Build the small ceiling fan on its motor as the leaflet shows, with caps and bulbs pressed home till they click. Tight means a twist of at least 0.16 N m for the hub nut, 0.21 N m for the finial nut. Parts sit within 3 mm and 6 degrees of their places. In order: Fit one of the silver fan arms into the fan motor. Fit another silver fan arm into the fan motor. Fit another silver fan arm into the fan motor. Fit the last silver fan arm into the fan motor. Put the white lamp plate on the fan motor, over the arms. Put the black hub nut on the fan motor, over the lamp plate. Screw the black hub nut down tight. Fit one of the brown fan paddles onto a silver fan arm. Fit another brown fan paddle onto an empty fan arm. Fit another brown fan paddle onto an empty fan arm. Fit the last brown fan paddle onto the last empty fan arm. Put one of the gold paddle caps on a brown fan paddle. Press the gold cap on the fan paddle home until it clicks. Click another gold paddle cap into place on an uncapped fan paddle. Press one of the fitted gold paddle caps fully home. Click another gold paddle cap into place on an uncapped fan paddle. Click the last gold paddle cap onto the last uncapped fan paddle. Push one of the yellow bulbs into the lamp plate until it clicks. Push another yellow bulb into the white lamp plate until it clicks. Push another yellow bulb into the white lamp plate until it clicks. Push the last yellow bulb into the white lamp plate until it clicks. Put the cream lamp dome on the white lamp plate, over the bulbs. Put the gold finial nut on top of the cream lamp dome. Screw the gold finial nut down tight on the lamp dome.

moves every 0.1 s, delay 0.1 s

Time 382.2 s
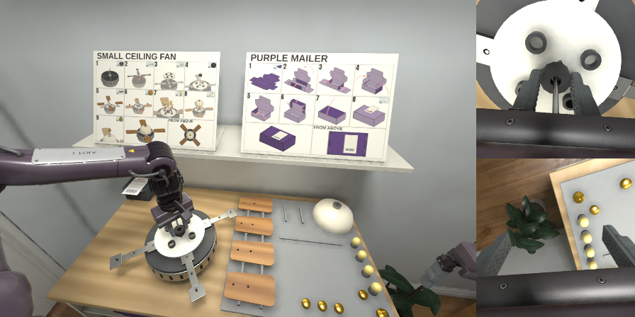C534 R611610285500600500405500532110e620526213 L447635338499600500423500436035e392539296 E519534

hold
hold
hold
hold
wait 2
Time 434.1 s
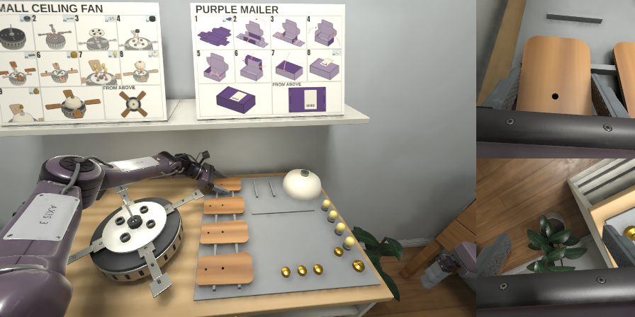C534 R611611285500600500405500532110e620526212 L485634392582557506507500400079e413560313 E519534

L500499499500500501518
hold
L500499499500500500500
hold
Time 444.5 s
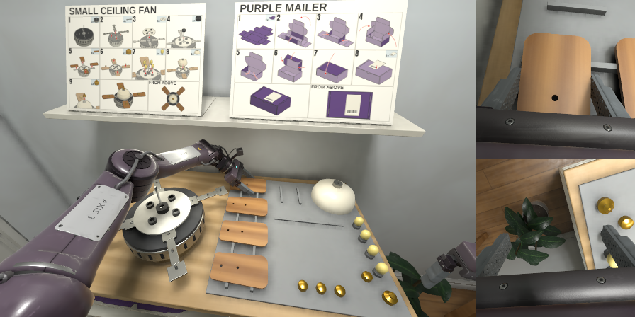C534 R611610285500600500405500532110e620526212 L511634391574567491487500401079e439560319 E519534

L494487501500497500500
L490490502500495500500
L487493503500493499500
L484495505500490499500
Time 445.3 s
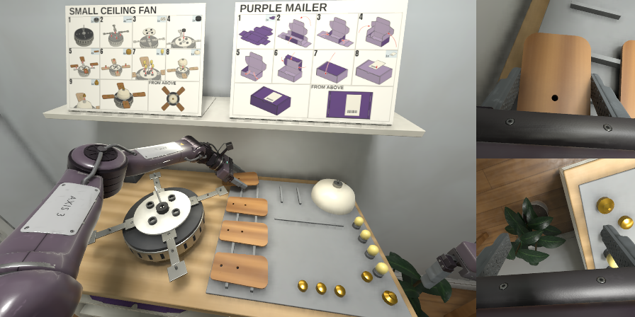C534 R611610285500600500405500532110e620526212 L501628395575566507510500400079e423555317 E519534

L449488512501468499500
L448485506500466500500e455493474
L451482499499464501500
L454480493498464501500
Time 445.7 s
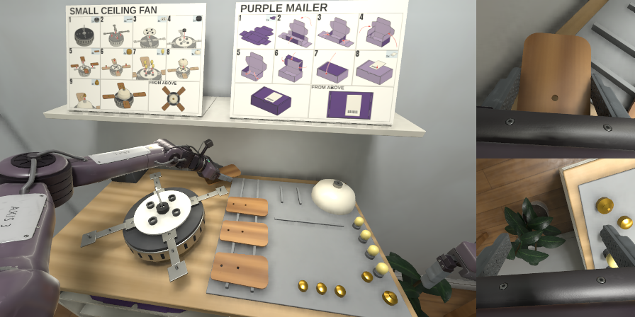C534 R611610285500600500405500532110e620526212 L480624400564565541554500416079e401554306 E519534

L457479487498464502500
L459478482498464502500
L463479481498464502500
L466481481498463501500
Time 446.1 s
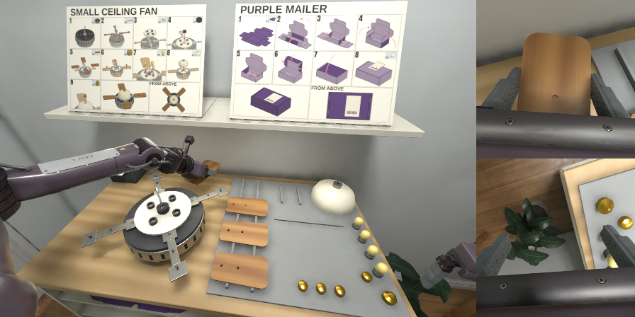C534 R611611285500600500405500532110e620526213 L461615395532568567591499458079e388552294 E519534

L469483482499463501500e510489510
L473486483499464501500
L477489485500466501500
L482492487501470501500e531484526
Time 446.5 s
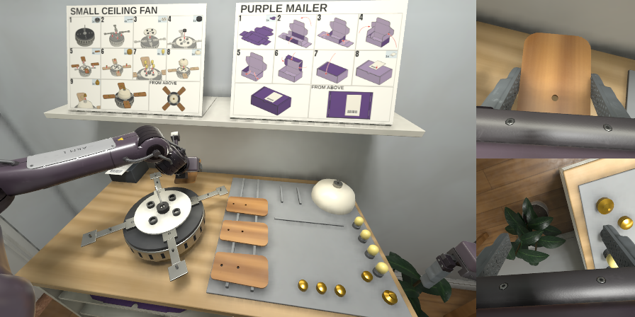C534 R611610285500600500405500532110e620526213 L446607387492569572599499512079e390548296 E519534

L487494491501478502500e529481521
L492495494501486502500e523485515
L496498496501493501500e513492508
hold
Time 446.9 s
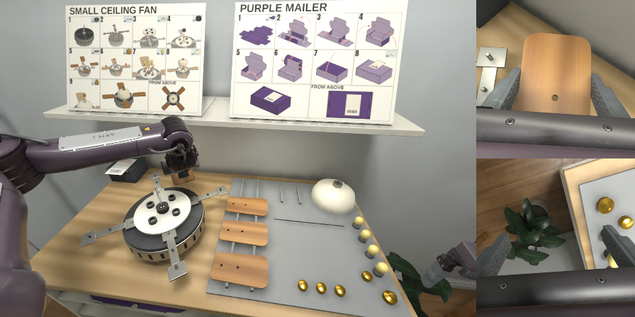C534 R611610285500600500405500532110e620526213 L440604383467567567590500545079e399541304 E519534

hold
hold
hold
hold
L501500499
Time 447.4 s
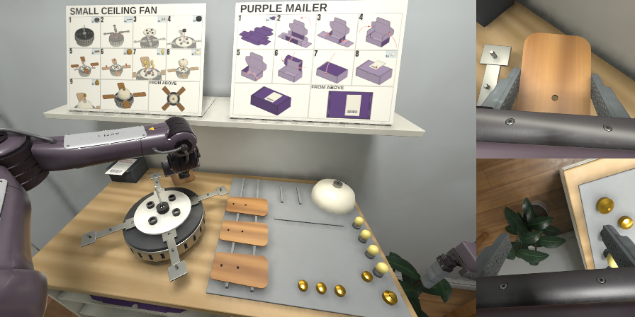C534 R611610285500600500405500532110e620526213 L440604383466567566589500546079e401541304 E519534

hold
hold
hold
L493499500
L486499501e494498495
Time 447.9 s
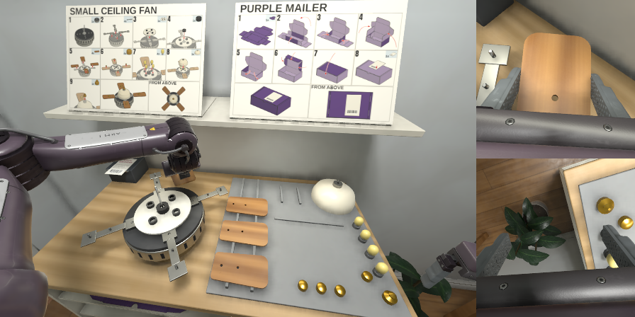C534 R611610285500600500405500532110e620526213 L440604383466567566589500546079e401541304 E519534

L477500502e488497490
L471500502500500500500e483501486
L467500503
L467500503
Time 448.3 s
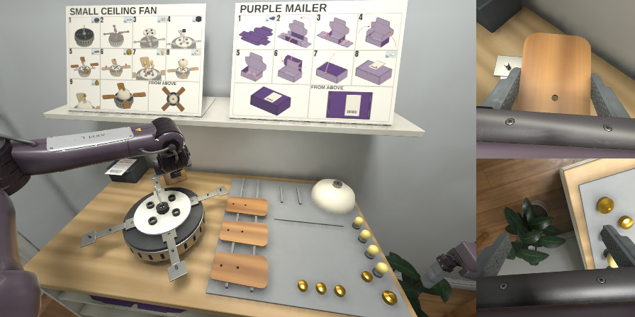C534 R611610285500600500405500532110e620526213 L431605384465567566589500546079e395540299 E519534

L469500503
L474501502
L480501501
L485502501
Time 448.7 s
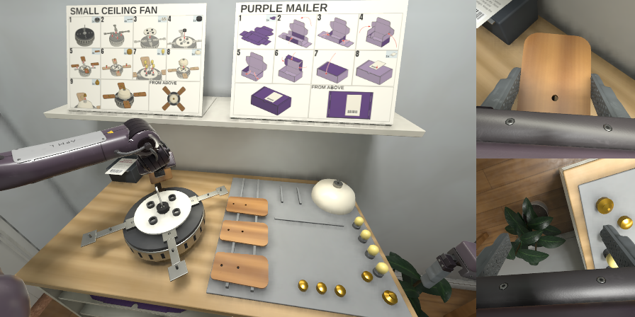C534 R611610285500600500405500532110e620526213 L418605386466567566589500546079e387545292 E519534

L491504500
L496506499
L500504499
hold
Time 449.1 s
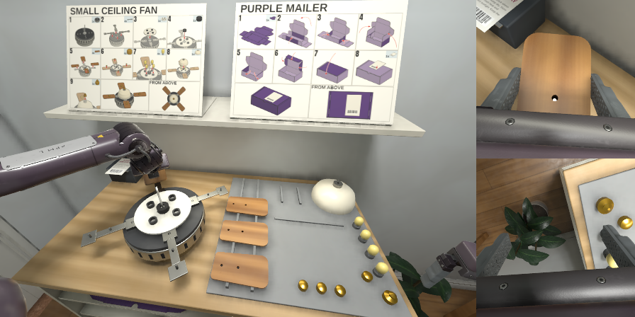C534 R611610285500600500405500532110e620526213 L414607386466567566589500546079e384547289 E519534

L500499499
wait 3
L500500499
L500501498
L500502498
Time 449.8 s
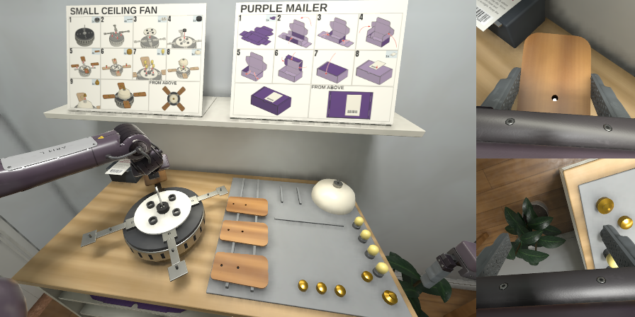C534 R611610285500600500405500532110e620526213 L414608386466567566589500546079e384547289 E519534

L500502499
L500502499
L500502499
L500503499
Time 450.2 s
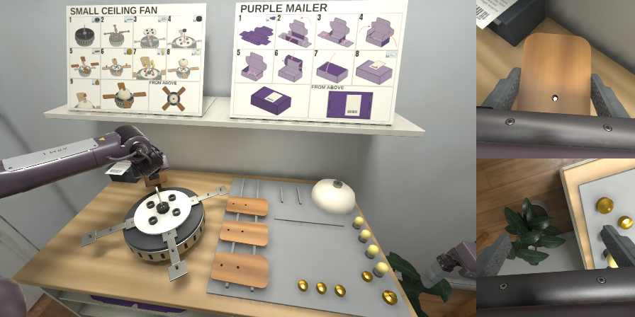C534 R611610285500600500405500532110e620526213 L414609386466567566589500546079e384547289 E519534

L500502499
L500502499
hold
hold
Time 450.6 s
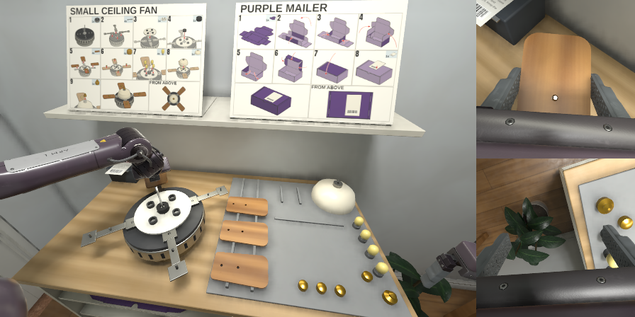C534 R611610285500600500405500532110e620526213 L414611386466567566589500546079e384547289 E519534

hold
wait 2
L500497499
hold
hold
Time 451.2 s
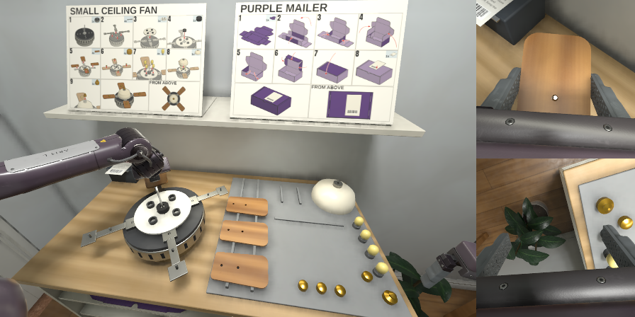C534 R611610285500600500405500532110e620526213 L414610386466567566589500546079e384547289 E519534

hold
L500501499
hold
L500501499
L500501499
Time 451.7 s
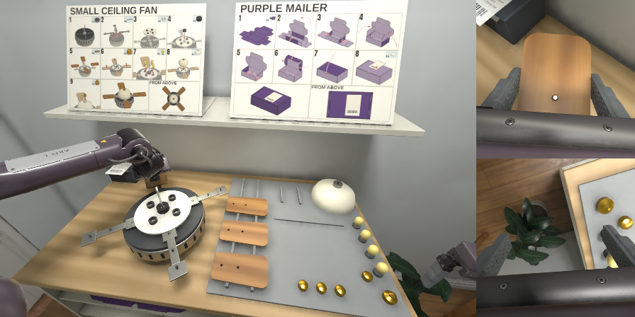C534 R611610285500600500405500532110e620526213 L414611386465567566589500546079e384547289 E519534

hold
hold
hold
L499499499500500500518
hold
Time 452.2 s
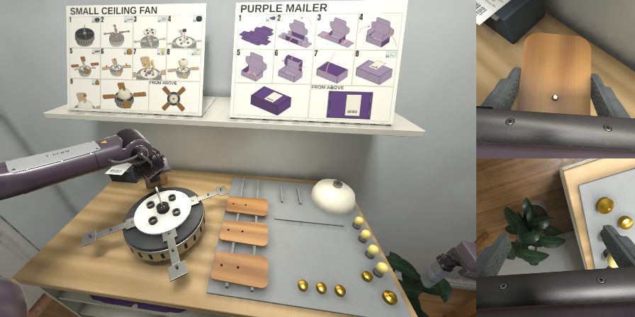C534 R611610285500600500405500532110e620526213 L414611386466567566589500546079e384548290 E519534

L500499499
hold
hold
hold
L500496498
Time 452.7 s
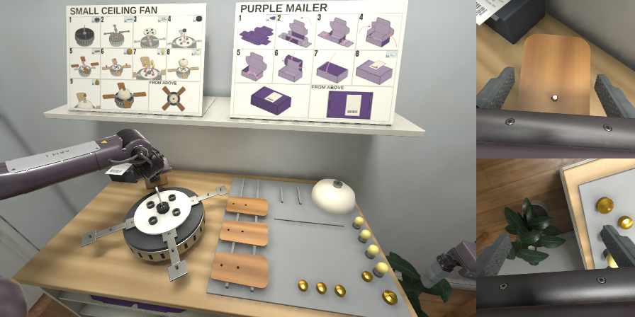C534 R611610285500600500405500532110e620526213 L414611386465567566589500546097e384548289 E519534

L500491498
L500486499
L502484498500499500500
L505486496
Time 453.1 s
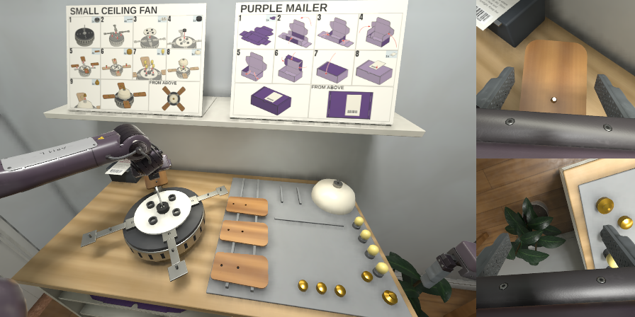C534 R611610285500600500405500532110e620526213 L414607386465567566589500546097e384547289 E519534

L511490495499498500500
L516494493499497499500
L519496491499496499500
L526498488498495499500
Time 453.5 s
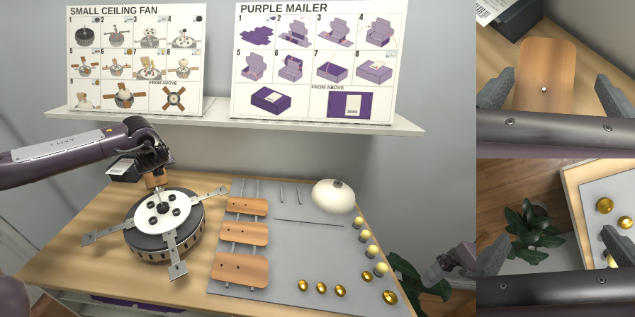C534 R611610285500600500405500532110e620526213 L419604384464568564587500550097e387545292 E519534

L538501484496493498500e537473528
L548504480496491498500e553453529
L553502476496490498500e566448525
L553500471495489496500e567455516
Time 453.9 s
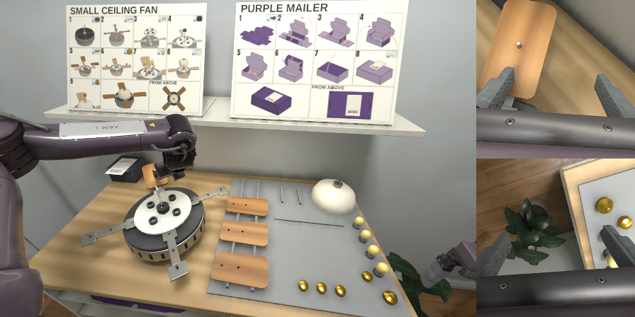C534 R611610285500600500405500532110e620526213 L437605377459572556581500559097e403533303 E519534

L552497466493490494500e558465507
L543489460491493492500e538467494
L527479455489496490500e513465480
L512471452487500488500e489464467
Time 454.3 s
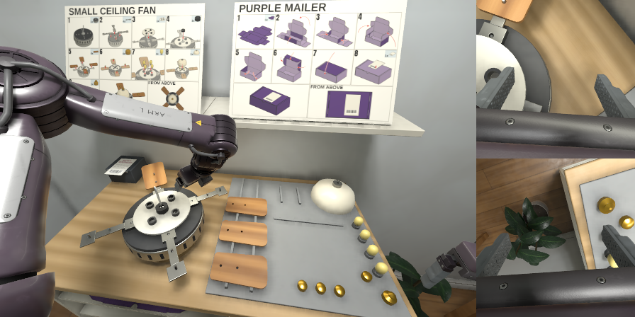C534 R611610285500600500405500532110e619526212 L457601361460581542573500569097e425515305 E519534

L501465450485503486500e468473462
L502468451484502485500e462490470
L513479455483498484500e472502485
L521493464484494484500e482508497
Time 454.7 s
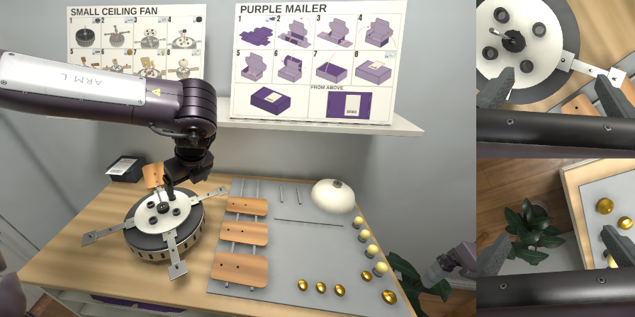C534 R611610285500600500405500532110e620526213 L460589343476593526574500568097e415503291 E519534

L522507474486493485500
L509519483488494488500
L490528491492496491500
L481527497496498494500
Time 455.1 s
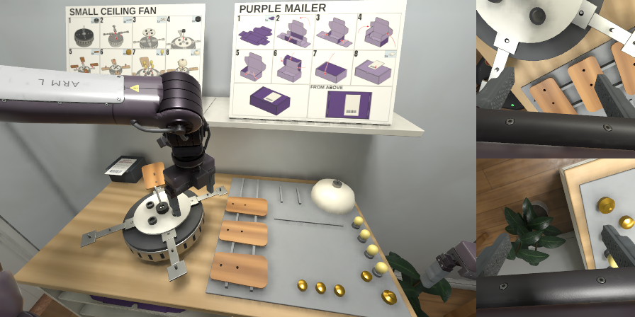C534 R611610285500600500405500532110e619526213 L466593330496600503566501575097e406509291 E519534

L482519500498499497500
L489510500
hold
hold
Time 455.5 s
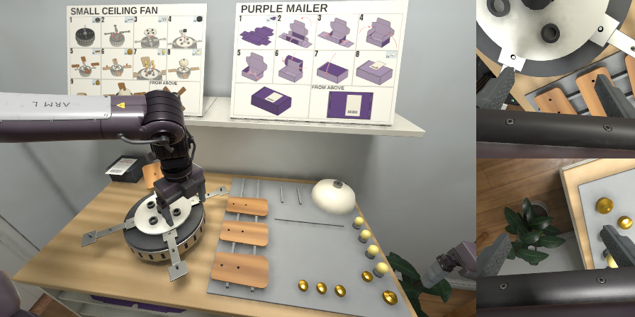C534 R611610285500600500405500532110e620526213 L461601330500600500565500576097e399517291 E519534

hold
hold
hold
hold
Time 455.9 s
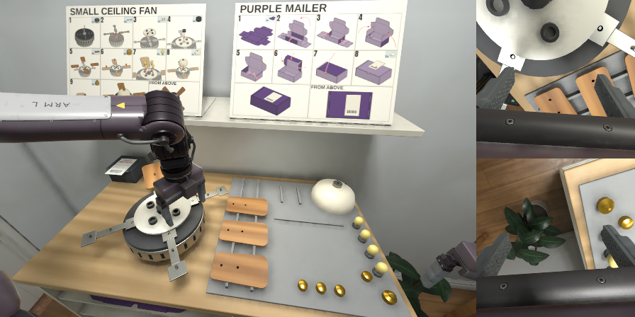C534 R611610285500600500405500532110e620526213 L461600330500600500565500576097e399517291 E519534

L498500500
hold
hold
hold
B500498500
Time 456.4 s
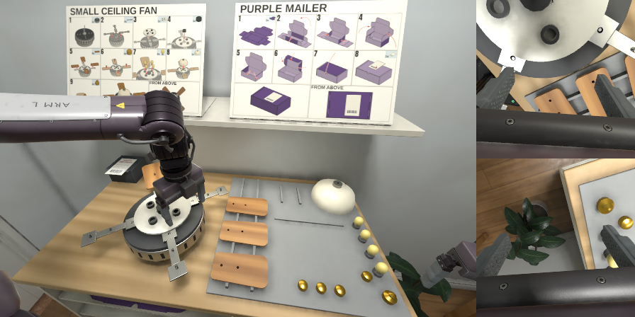C534 R611610285500600500405500532110e620526213 L460601330500600500565500576097e399517291 E519534

B501492502
B502484505
L502499498500500500500 B503475507
B503467509
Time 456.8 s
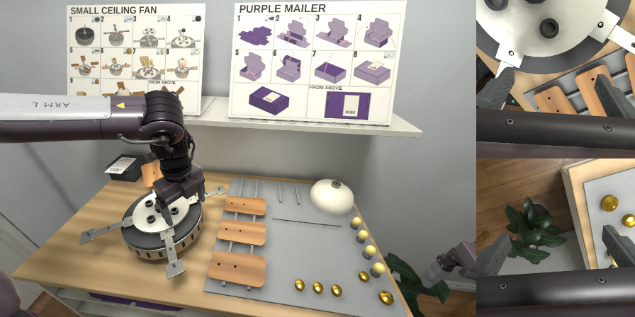C534 R612610285500600500405500532110e620526213 L461601330500600500565500576097e399517291 E519534

B504459511
B505453513
B506448515
B507444517
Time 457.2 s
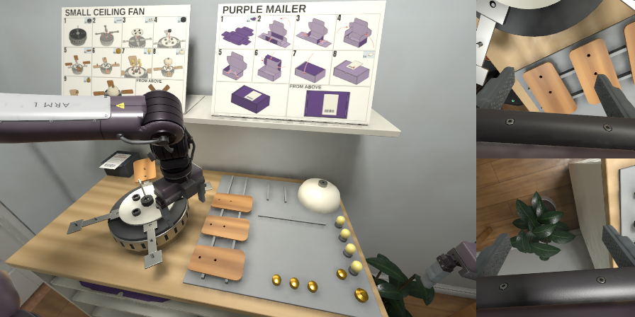C534 R612610285500600500405500532110e617526213 L461601330500600500565500576097e397517292 E519534

B507440517
B507437518
B508436518
B508436518
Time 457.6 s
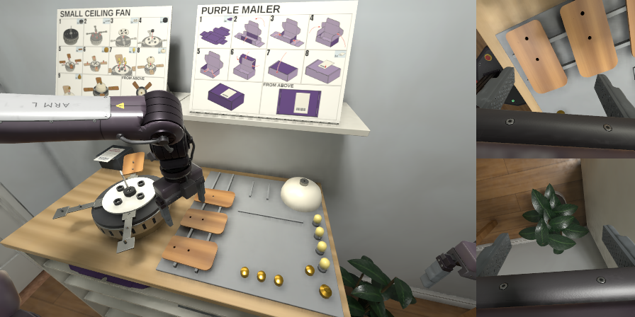C534 R611610285500600500405500532110e616526213 L460601330500600500565500576097e396517292 E519534

B507438518
B507440518
B507443516
B506447515
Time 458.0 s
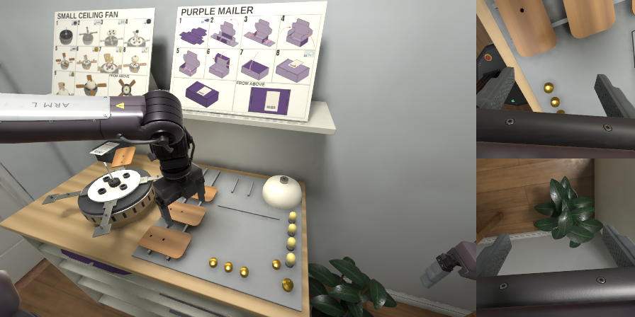C534 R611610285500600500405500532110e616526213 L460601330500600500565500576097e396517292 E519534

B505452514
B505459512
B504466509
L497500500 B503473507
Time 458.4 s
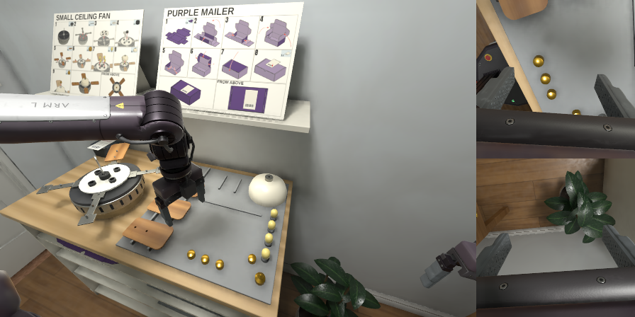C534 R611610285500600500405500532110e617526213 L460600330500600500565500576097e396517292 E519534

B502481505
B501490503
hold
hold
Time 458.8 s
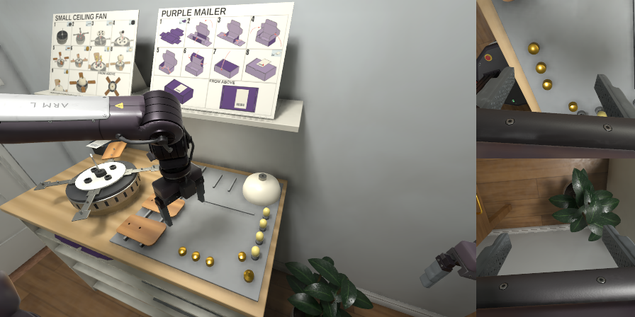C534 R611610285500600500405500532110e619526213 L460600330500600500565500576097e397517291 E519534

hold
hold
hold
hold
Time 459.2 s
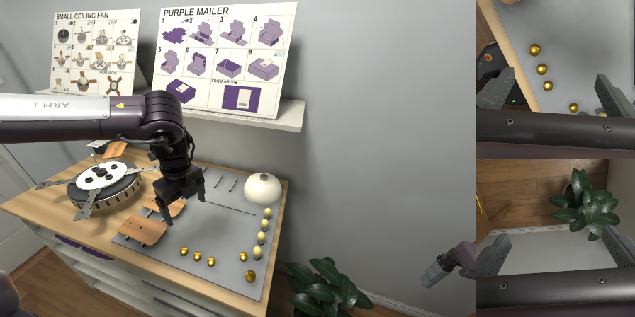C534 R611610285500600500405500532110e620526213 L460601330500600500565500576097e399517291 E519534

hold
hold
hold
B499495499
B497489497
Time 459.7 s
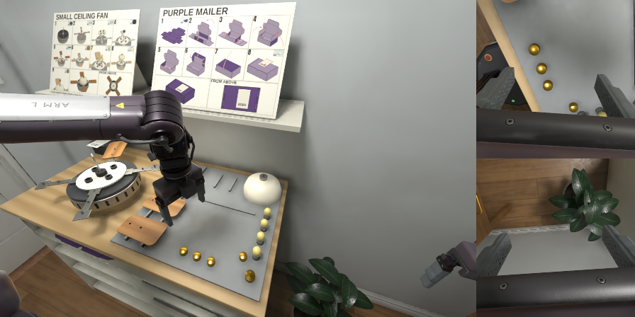C534 R611610285500600500405500532110e620526213 L460601330500600500565500576097e399517291 E519534

B497487497
hold
hold
hold
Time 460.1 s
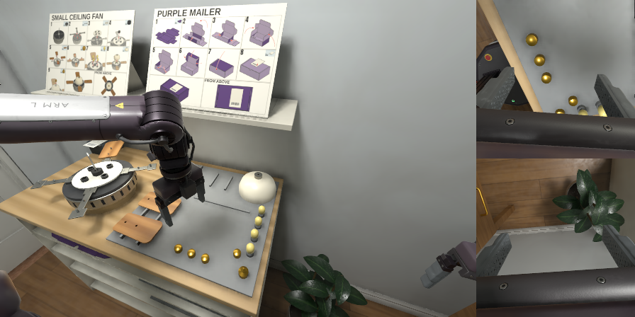C534 R611610285500600500405500532110e619526214 L460600330500600500565500576097e397517291 E519534

hold
hold
hold
hold
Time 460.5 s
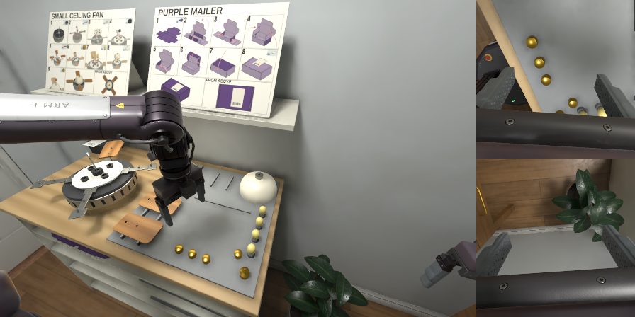C534 R612610285500600500405500532110e620526213 L460601330500600500565500576097e399517290 E519534

hold
hold
L498500500
L496503505501500501500
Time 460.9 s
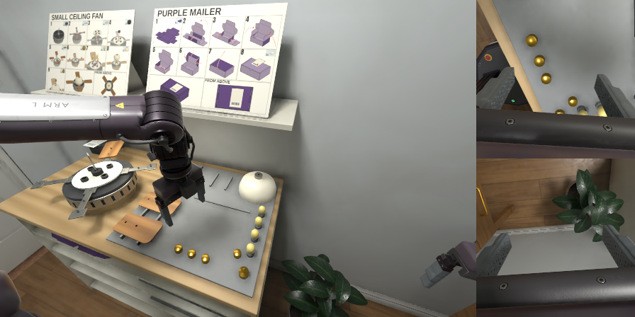C534 R611610285500600500405500532110e620526213 L460600330500600500565500576097e399517291 E519534

L493507513503499503500
L487513526505497506500
L481519537507497508500
L475525546511499512500
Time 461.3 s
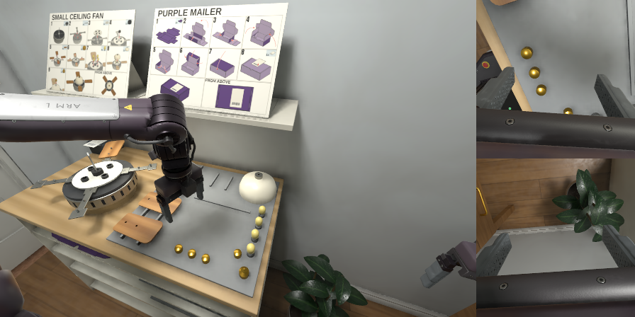C534 R611610285500600500405500532110e620526213 L457604337495600504563500577097e401517293 E519534

L472528551514501516500
L471528552516502519500e530510526
L472528552517501520500e530521529
L475525554516495519500e540526532
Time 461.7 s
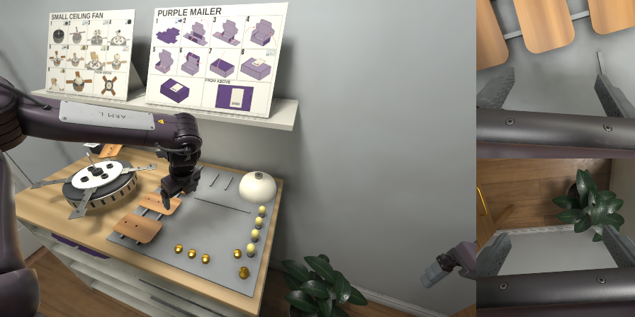C534 R611610285500600500405500532110e620526213 L445616358473594522563500577097e412519302 E519534

L478521554514488518500
L484515547510484514500
L489511538507483510500
L492507529505484508500
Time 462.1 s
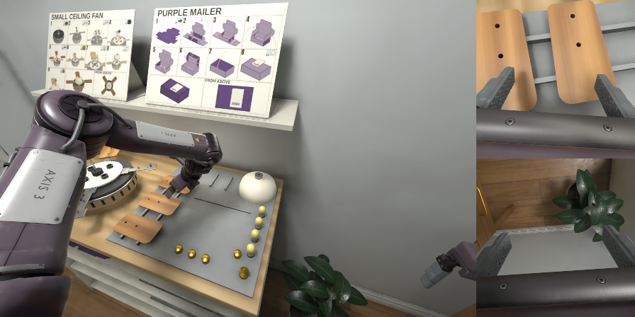C534 R611610285500600500405500532110e620526213 L436626381445578531551501586097e432531315 E519534

L494504520503487505500
L497502511502492503500
L499501504
hold
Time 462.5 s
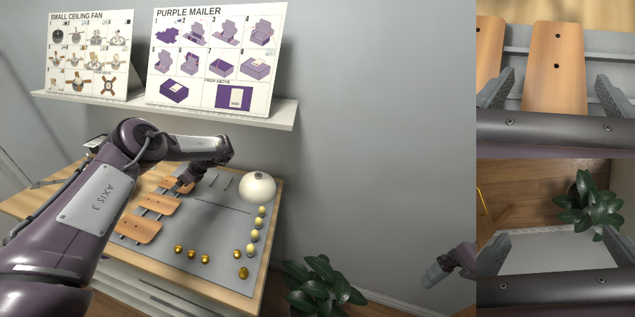C534 R611610285500600500405500532110e620526212 L433628391433571523533501594097e448544319 E519534

hold
hold
L494503500
L490508500501499499500
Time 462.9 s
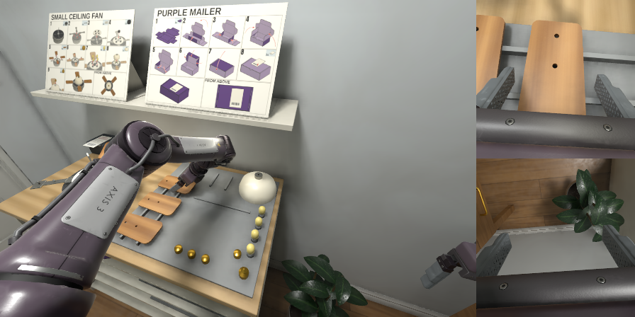C534 R611610285500600500405500532110e620526212 L433629392433571523533500594097e448544319 E519534

L492512499
L497513499500500500500e502517502
L499508499
hold
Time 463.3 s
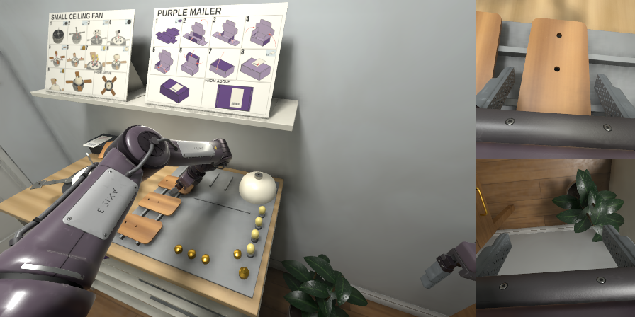C534 R611610285500600500405500532110e620526212 L431633392433571523532500595097e447548319 E519534

hold
hold
hold
L499499499500500500460
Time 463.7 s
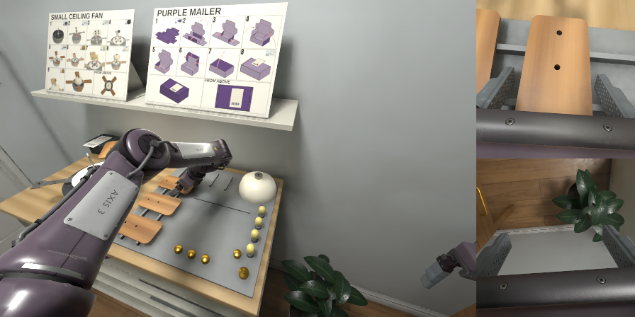C534 R611610285500600500405500532110e620526212 L431634392433571523532500595097e447549319 E519534

L499499499500500500460
L499499499500500500460
L499499499500500500460
L499499498500500500460
L499499498500500500490
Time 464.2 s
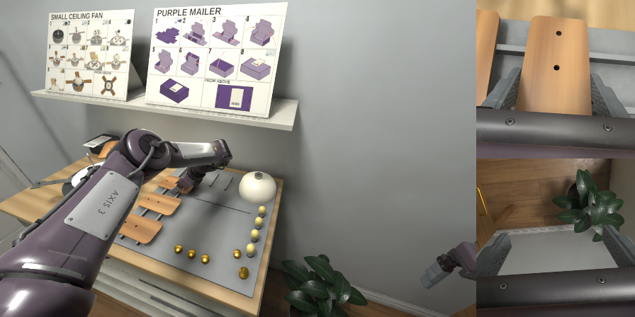C534 R611610285500600500405500532110e620526212 L431634392433571523532500595078e447549319 E519534

L499500499500500500490
L499500499500500500490
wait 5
L499494498
L500489498
L501487496500501499500
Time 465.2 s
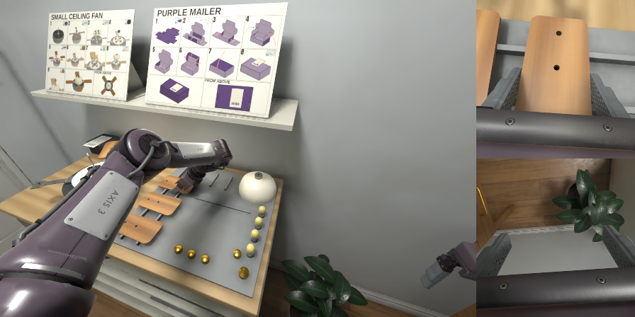C534 R611610285500600500405500532110e620526212 L431633392433571523532500595078e447548319 E519534

L503489492500503499500
L505491489500505499500
L508493486500506499500
L511494483499508499500
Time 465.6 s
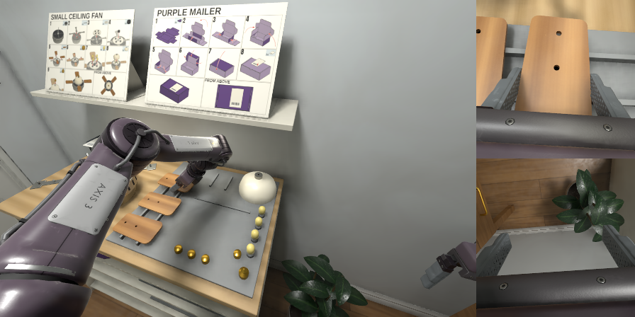C534 R611610285500600500405500532110e620526212 L433629389435571526537500593078e442542319 E519534

L513493480499510498500
L514488475499514498500
L511480471499518498500
L496470475499521499500
